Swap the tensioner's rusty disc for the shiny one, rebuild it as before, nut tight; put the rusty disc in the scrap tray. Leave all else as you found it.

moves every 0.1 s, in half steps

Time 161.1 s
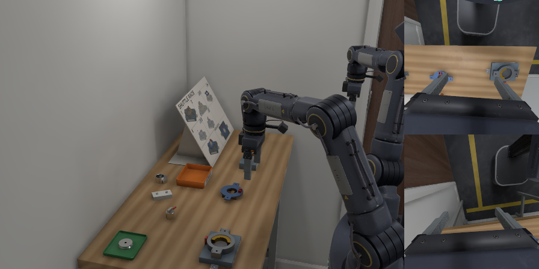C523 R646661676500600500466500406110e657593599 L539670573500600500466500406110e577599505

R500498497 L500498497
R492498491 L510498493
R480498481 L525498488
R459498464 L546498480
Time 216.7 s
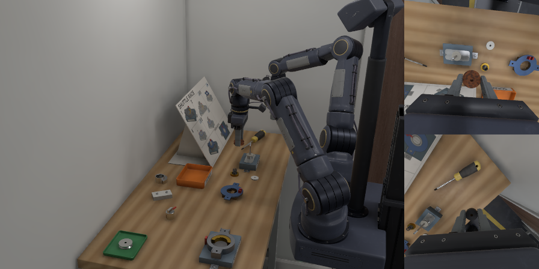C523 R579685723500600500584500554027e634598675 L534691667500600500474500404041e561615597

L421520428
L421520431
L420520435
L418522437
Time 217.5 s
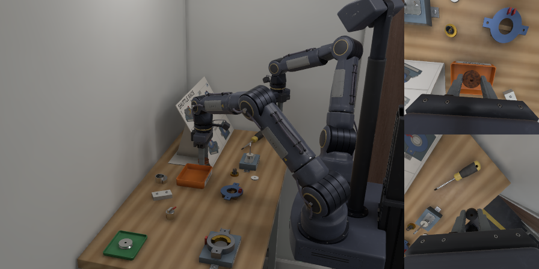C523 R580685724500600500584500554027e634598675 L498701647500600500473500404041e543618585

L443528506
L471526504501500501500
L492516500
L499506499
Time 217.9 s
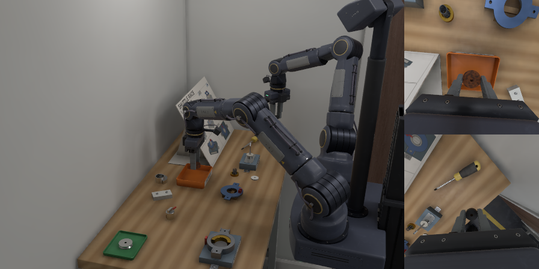C523 R580685724500600500584500554027e634598675 L492706648500600500473500404041e538625588

hold
hold
L501508499
L503522497
L502540496
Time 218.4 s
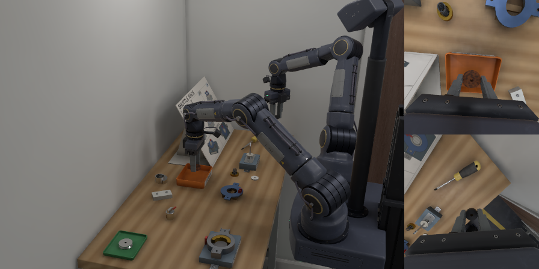C523 R580686724500600500584500554027e634598675 L492709648500600500473500404041e538626589

L500548497
L501542499
L501530499
L500520497
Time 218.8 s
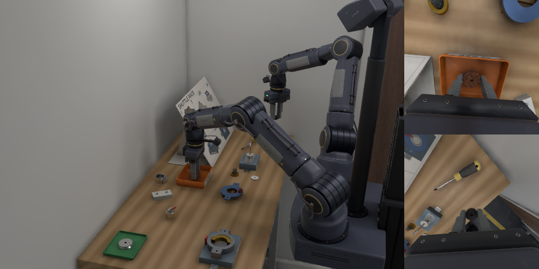C523 R580686724500600500584500554027e634598675 L492717648500600500473500404041e536629590

L502514496500500500511
hold
hold
hold
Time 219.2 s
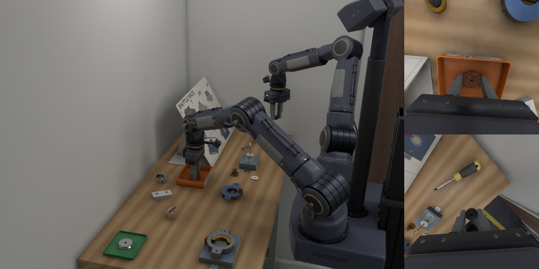C523 R580685724500600500584500554027e634598675 L492718648500600500473500404049e536629590

hold
hold
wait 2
L500480497
L499458496500500500504
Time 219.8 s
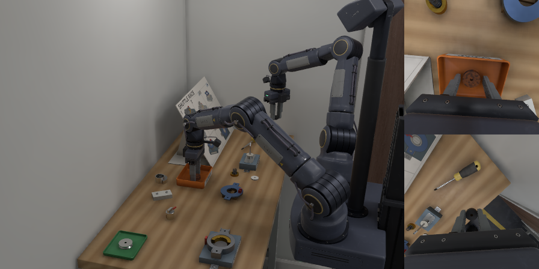C523 R580686724500600500584500554027e634598675 L492716648500600500473500404052e536629590

L495432488
L490420474
L474436442
L462468413
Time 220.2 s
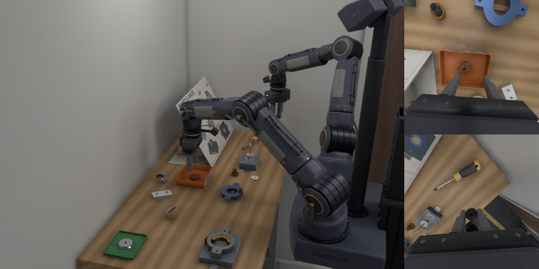C523 R580686724500600500584500554027e634598675 L488703640500600500473500404056e537623585

L451490393
L451496393
L453498394
L451498393
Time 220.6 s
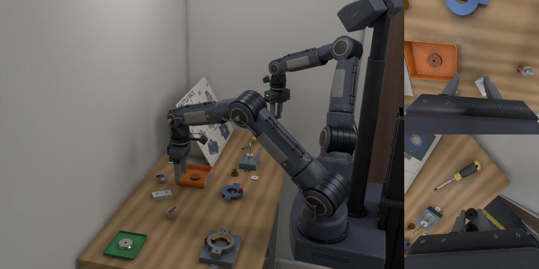C523 R580685724500600500584500554027e634598675 L478703619500600500473500404056e534618572

L450498394
L451500396
L451500396
L450498391
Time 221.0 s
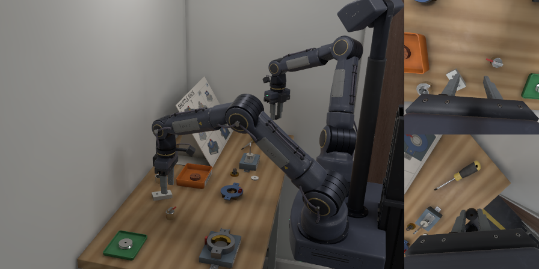C523 R580685724500600500584500554027e634598675 L468703597500600500473500404056e531617560

L453498394
L454498396
L453500397
L450498394
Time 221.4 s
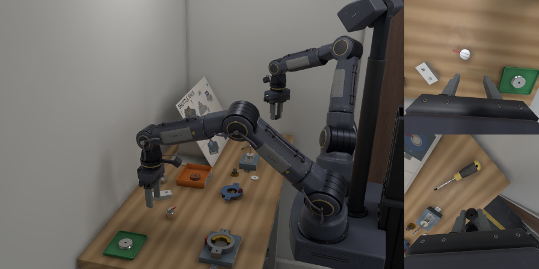C523 R580685723500600500584500554027e634598675 L457703576500600500473500404056e528619550

L453498394
L453500394
L453502397
L452506400
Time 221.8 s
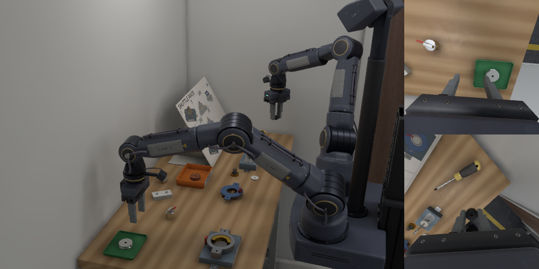C523 R580685723500600500584500554027e634598675 L447703554500600500473500404056e523624542

L459526410
L469546431
L484550458
L494542481
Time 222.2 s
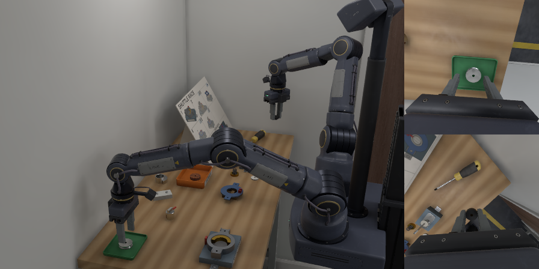C523 R579685723500600500584500554027e634598675 L442712542501600500473500404056e518633537

L499522496501500501500
L501508499
hold
hold
hold
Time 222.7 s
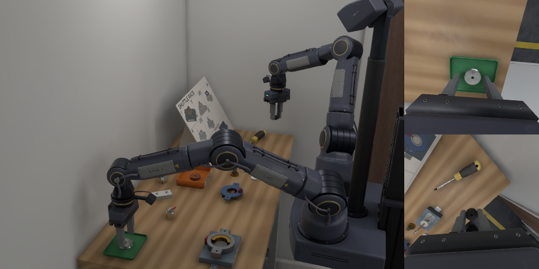C523 R580685723500600500584500554027e634598675 L441714542500600500473500404056e517634536

hold
hold
L501498501
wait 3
L500508497
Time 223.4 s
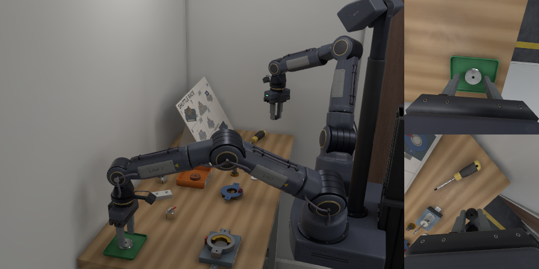C523 R580685723500600500584500554027e634598675 L441714542500600500473500404056e517635537

L497518494
L497522494
L499516499
L501508499
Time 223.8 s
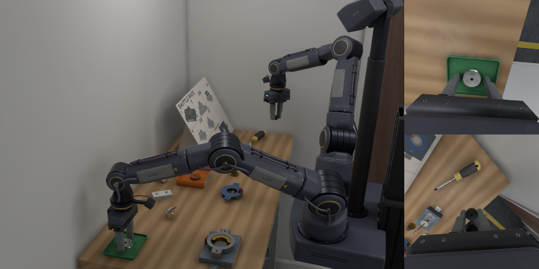C523 R579685723500600500584500554027e634598675 L441717541500600500473500404056e516637536

hold
hold
L503498500500500500476
hold
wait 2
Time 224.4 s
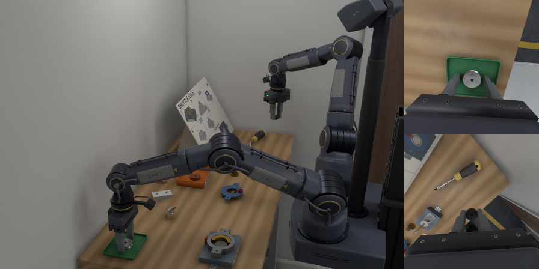C523 R580685723500600500584500554027e634598675 L441718541500600500473500404052e516637536

hold
L501500499
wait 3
L501480499
L503458500
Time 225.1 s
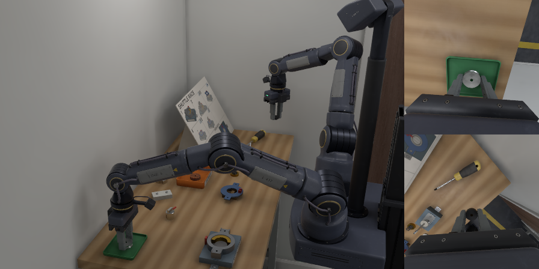C523 R579685723500600500584500554027e634598675 L441717541500600500473500404041e516637536

L508430509
L517416522
L539430549
L560458572
